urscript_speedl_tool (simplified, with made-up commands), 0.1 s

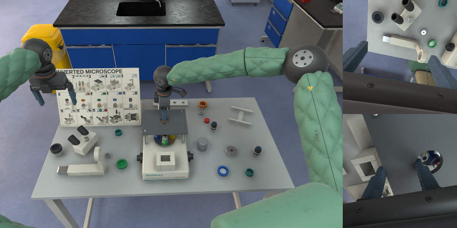R -21 788 795, 0 100 -1, 5 -1 -100, 53. L -417 611 671, 0 100 0, 100 0 6, 110. Camera 950, 1 71 71, 100 -2 0

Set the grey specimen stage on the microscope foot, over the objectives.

right: speedl(in_tool([-0.009, 0.000, 0.021, 0.00, 0.00, 0.00]), a=5)
right: rq_move(158)
left: speedl(in_tool([0.000, 0.000, 0.000, 0.00, 0.00, 0.00]), a=5)
left: rq_move(0)
